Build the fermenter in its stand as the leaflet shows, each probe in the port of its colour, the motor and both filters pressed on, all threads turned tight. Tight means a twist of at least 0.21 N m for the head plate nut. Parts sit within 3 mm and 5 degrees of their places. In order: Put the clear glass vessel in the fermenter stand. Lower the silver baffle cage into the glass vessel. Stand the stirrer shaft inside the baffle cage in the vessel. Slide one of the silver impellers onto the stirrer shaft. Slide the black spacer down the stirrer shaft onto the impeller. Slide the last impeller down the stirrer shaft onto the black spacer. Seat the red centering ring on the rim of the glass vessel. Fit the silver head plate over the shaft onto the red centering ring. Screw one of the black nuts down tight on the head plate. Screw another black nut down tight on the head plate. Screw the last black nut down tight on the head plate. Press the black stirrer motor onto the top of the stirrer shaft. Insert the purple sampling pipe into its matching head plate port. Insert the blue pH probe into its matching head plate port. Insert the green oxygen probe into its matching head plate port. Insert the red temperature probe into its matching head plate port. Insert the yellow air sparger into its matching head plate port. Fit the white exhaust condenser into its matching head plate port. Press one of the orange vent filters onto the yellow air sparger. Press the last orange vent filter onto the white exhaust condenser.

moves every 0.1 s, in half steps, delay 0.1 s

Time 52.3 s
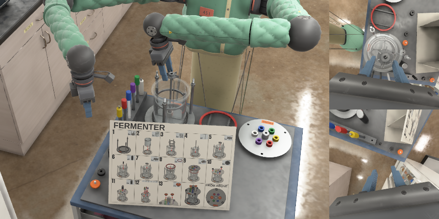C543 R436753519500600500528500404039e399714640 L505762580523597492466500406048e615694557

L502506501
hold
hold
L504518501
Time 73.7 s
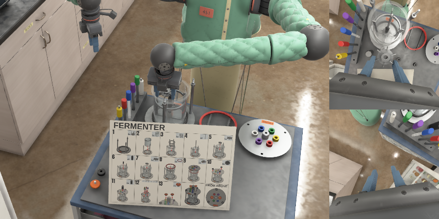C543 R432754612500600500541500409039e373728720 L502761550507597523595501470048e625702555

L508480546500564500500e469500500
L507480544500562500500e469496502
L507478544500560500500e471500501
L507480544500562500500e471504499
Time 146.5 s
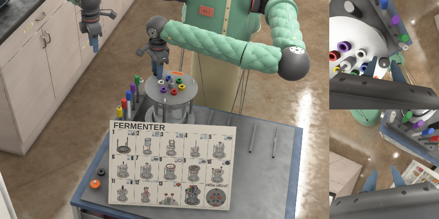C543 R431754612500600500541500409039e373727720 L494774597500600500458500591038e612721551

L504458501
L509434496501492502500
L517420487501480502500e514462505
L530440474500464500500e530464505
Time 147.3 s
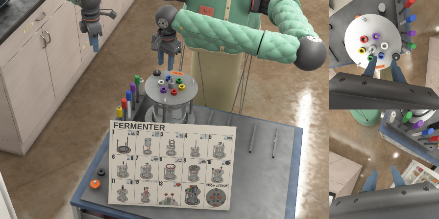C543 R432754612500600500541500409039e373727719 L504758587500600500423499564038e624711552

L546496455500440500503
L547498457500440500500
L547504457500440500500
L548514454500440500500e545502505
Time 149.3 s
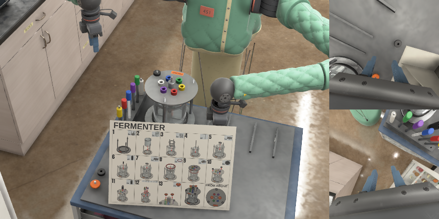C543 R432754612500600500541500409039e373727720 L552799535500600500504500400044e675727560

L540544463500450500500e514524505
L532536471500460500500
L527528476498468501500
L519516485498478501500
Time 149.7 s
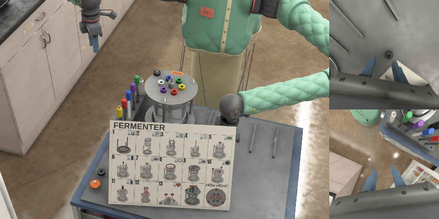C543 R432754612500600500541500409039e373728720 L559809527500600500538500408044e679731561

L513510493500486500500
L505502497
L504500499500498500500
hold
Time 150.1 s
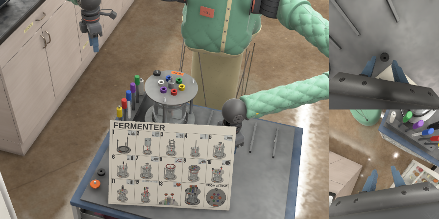C543 R432754612500600500541500409039e373728720 L561811525500600500547500411044e681733562

hold
hold
L502508499
L502520499
L502528499
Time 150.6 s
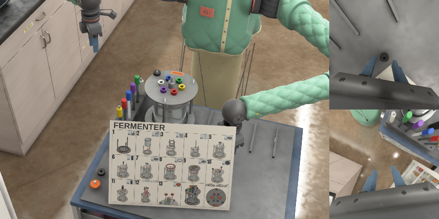C543 R432754612500600500541500409039e373728720 L561812525500600500547500412044e681734562

L502530499
L502526501e486512493
L502518501
L502508501
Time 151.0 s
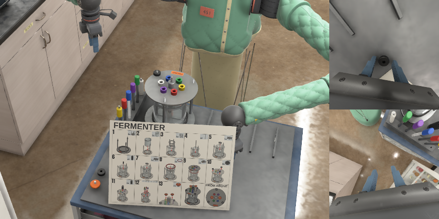C543 R432754612500600500541500409039e373727720 L561819524500600500547500411044e679736561

hold
hold
L502498501500500500460
L502498501500500500460
L502498501498500501460
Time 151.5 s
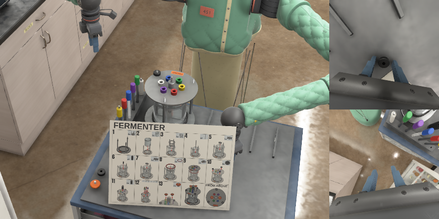C543 R432754612500600500541500409039e373728720 L561820524500600500547500411044e679737561

L503496503498500501472
hold
L502498501
hold
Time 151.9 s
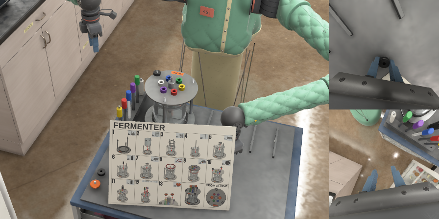C543 R432754612500600500541500409039e373728720 L561820524500600500547500411027e680737561

hold
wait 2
L501478502
L501456504500498500500
L497432513500494500500
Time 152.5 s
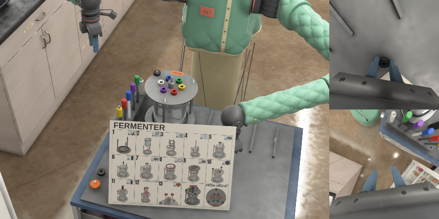C543 R432754612500600500541500409039e373728720 L561817524500600500547500412027e680736561

L490416525500488500500e493466498
L479418547500478500500e484466494
L469426564502468499500e477466491
L463432574502464499500
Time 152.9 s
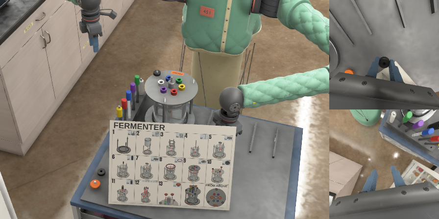C543 R432753612500600500541500409039e373728720 L557801532500600499558500419027e680729562

L464438576500464500500
L460434578501464502500
L462436578501462502500
L464434577500462500500e460466488
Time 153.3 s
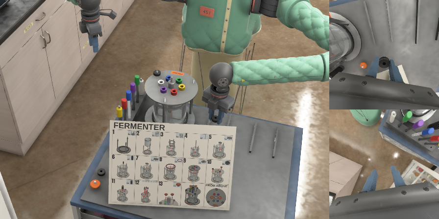C543 R431754612500600500541500409039e373728720 L549787549500600499578500438027e676722561

L464436576502464499500e458460488
L462436578502464499500e456460489
L464436576500464500500e454460491
L463436574501464502500e453456494
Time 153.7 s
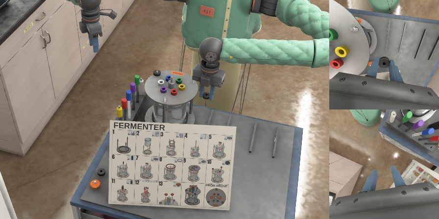C543 R431754612500600500541500409039e373727720 L540771567500600499594499465027e665709559

L464438576501462502500e447460493
L467448573500464500500e447464493
L470466566502468499500e451468494
L480500544502480501500
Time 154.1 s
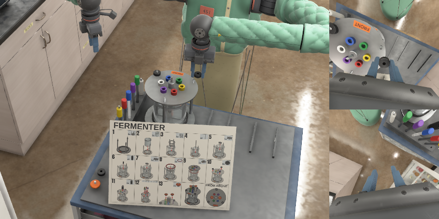C543 R431754612500600500541500409039e373727720 L533761582500600499599500489027e658701559

L493528520501490502500
L500532508
L503520503
L502510501
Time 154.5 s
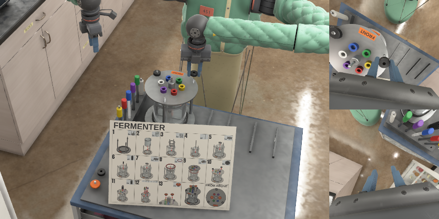C543 R432754612500600500541500409039e373727720 L530767586500600500600500497027e653702557

hold
hold
L503498503
hold
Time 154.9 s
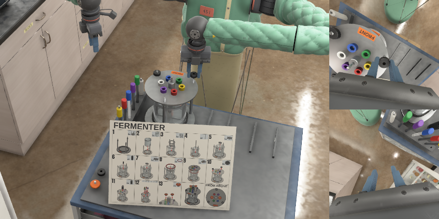C543 R431754612500600500541500409039e373727720 L530767586500600500600500496027e653702557

hold
hold
hold
hold
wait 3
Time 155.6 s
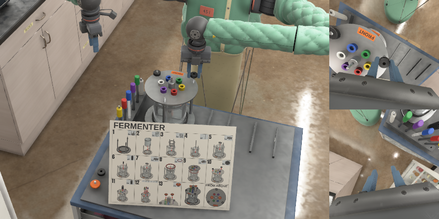C543 R431754612500600500541500409039e373727720 L530767586500600500600500496027e653702557

L502502501
L502506501
L502508501
L502508501
L502510501
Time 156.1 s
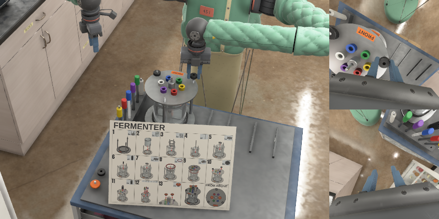C543 R432754612500600500541500409039e373727720 L530769586500600500600500496027e653703557

L502510501
L502510501
L502508501
L502510501
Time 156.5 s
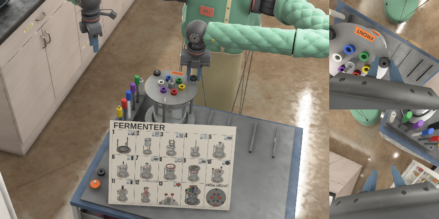C543 R432754612500600500541500409039e373727720 L530772586500600500600500496027e653705557

L502508501
L502504501500500500500
hold
hold
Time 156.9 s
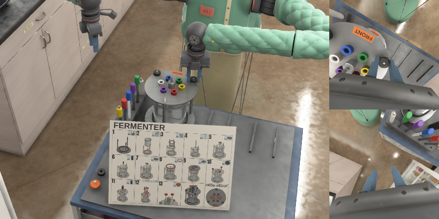C543 R432754612500600500541500409039e373727720 L530773586500600500600500496027e652706556

L502500501
L502500501500506500500
L502500501500542500500
L502500501500582500500e497518495
L502500501500600500500
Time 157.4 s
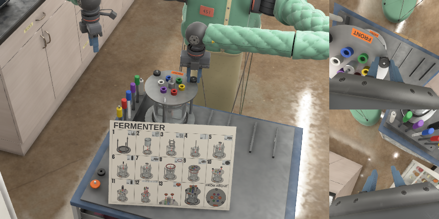C543 R431754612500600500541500409039e373727720 L530773586500600500597500475027e652707556

L502500501500602500500
L502500501500602500500e496526493
L502500501500600500500
L502500501500602500500
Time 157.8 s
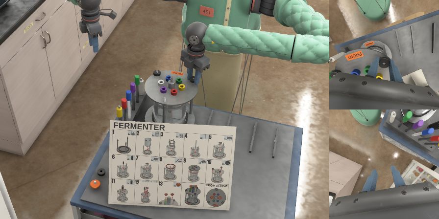C543 R431754612500600500541500409039e373727720 L530773586500600500553500415027e652712555

L502500501500604500500e494526493
L502500501500602500500
L504500501500602500500
L504500501500604500500e493524496
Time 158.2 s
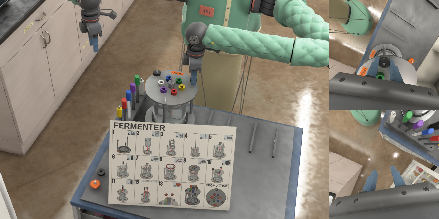C543 R432754612500600500541500409039e373727720 L530773586500600500478500402027e652716554

L504500501500602500500
L504500501500604500500e491522496
L504500499500602500500
L504500499500602500500e491522496
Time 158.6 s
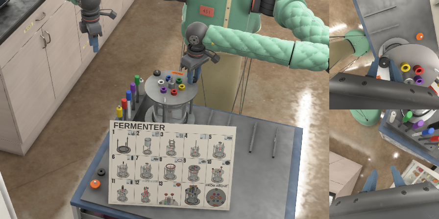C543 R431754612500600500541500409039e373727720 L530773586500600500416500446027e652720554

L504500499500600500500
L504500499500602500500e495516497
L502500499500602500500
L502500499500602500500
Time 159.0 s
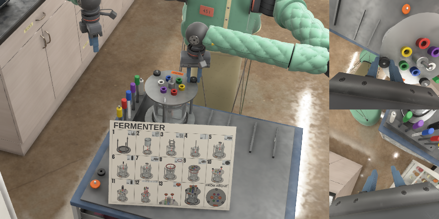C543 R432754612500600500541500409039e373727720 L530773586500600500400500510027e652722553

L502500499500604500500e491520496
L502500499500602500500
L502500499500600500500
L502500499500600500500e495516497
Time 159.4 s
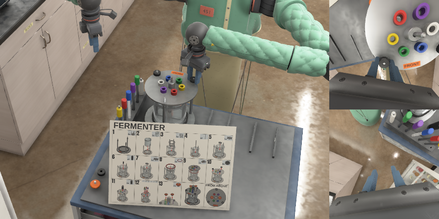C543 R432754612500600500541500409039e373727720 L530773586500600500436500577027e652725553

L502500499500594500510
L502498499500560500500
L502498499501514502500
L502498501500460500500
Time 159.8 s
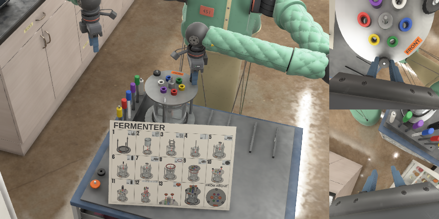C543 R432754612500600500541500409039e373727720 L530773586500600500493500600037e651728553

L503496503500418500500e494492500
L503496503498400501500
L503496503498396501500e500486500
L502498501500396500500
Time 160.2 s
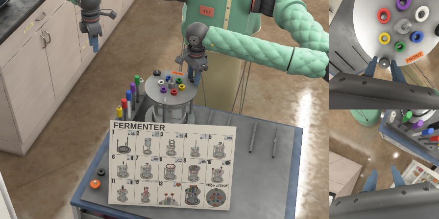C543 R431754612500600500541500409039e373727720 L530773586500600500446500584037e652726553

L502496499500396500500
L502496501500396500500e496490499
L503498503500396500500
L503498503500396500500e496490499
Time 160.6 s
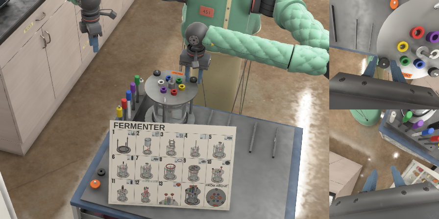C543 R431754612500600500541500409039e373727720 L530773586500600500402500520037e652723553

L503498503501396502500
L502496501500396500500e498486501
L502498501500396500500
L502496501500396500500
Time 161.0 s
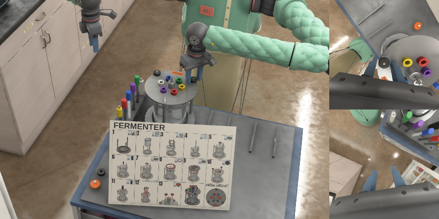C543 R432754612500600500541500409039e373727720 L530773586500600500417500444037e652719554

L502496501500394500500e496486501
L502498501500396500500
L502498501500398500500e496484501
L502498501500394500500
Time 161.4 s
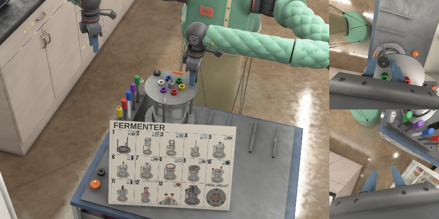C543 R432754612500600500541500409039e373727720 L530773586500600500481500402037e652715554

L502496501500396500500
L503498503500396500500e496484501
L503498503500398500500
L502496501500394500500
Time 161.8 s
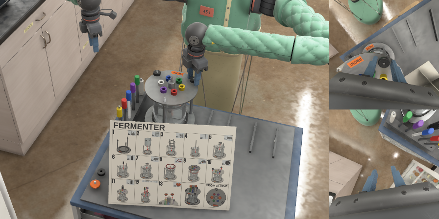C543 R432754612500600500541500409039e373727720 L530774586500600500556500417037e652711555

L504498501500396500500e494488502
L504498501500398500500
L502496501498396501500e494484502
L502496501498396501500e492482502
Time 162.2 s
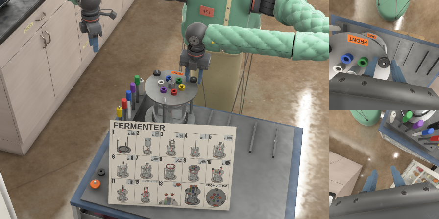C543 R431754612500600500541500409039e373727720 L530773586500600500598500482037e652707556

L503496503501404502500e493482504
L503498503501442502500
L502498501500480500500
hold
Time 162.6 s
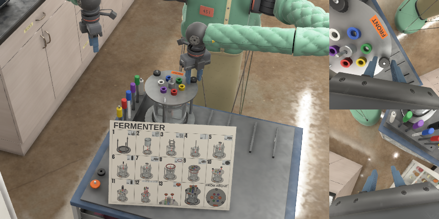C543 R431754612500600500541500409039e373727720 L530773586500600500589500546037e652702557

L502498501500500500462
hold
hold
hold
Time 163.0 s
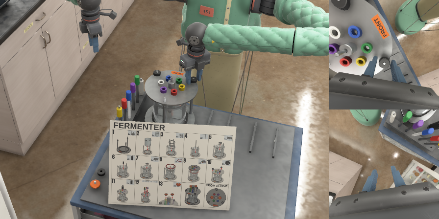C543 R432754612500600500541500409039e373727720 L530773586500600500588500547026e652702557

hold
hold
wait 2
L502496501500544500500
L502498501500588500500
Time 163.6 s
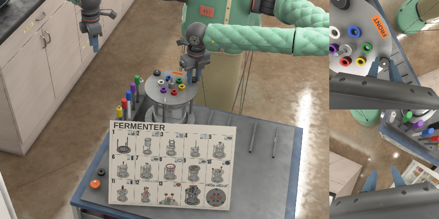C543 R431754612500600500541500409039e373727720 L530773586500600500593500536026e652703557

L502498501501604502500e496528493
L502498501500604500500
L502498501500606500500
L502498501500606500500e496528493
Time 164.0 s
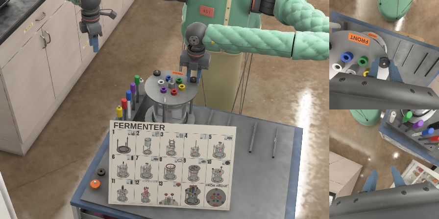C543 R431754612500600500541500409039e373727720 L530774586500600500595500468026e652707556

L502498501500606500500
L502498501500606500500
L502498501500602500500e494524493
L504498501500604500500
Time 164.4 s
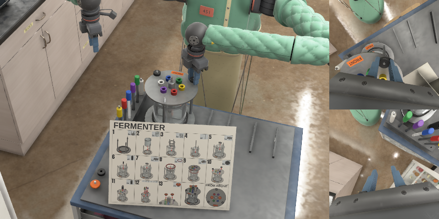C543 R431754612500600500541500409039e373727720 L530774586500600500543500410026e652712555

L504498501500604500500e495524495
L504498501500604500500
L504498501500606500500e493522496
L504498501500604500500
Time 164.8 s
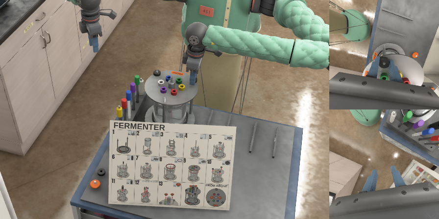C543 R431754612500600500541500409039e373727720 L530774586500600500466500406026e653716554

L504498499500604500500e493522496
L504498499500604500500
L504498499500604500500e491520496
L504498499500606500500
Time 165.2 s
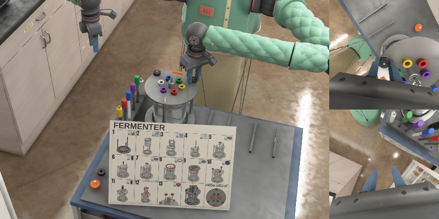C543 R431754612500600500541500409039e373727720 L530774586500600500410500457026e652720554

L502498499500606500500e491516496
L502498499500604500500
L502498499500602500500
L502498499500606500500e495516497
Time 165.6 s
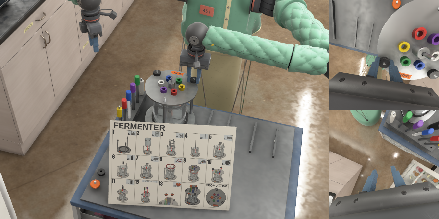C543 R432754612500600500541500409039e373727720 L530774586500600500406500535026e652723553

L502498499500604500500
L502498499500606500500
L502498499501604502500e493520498
L502498499501598502511
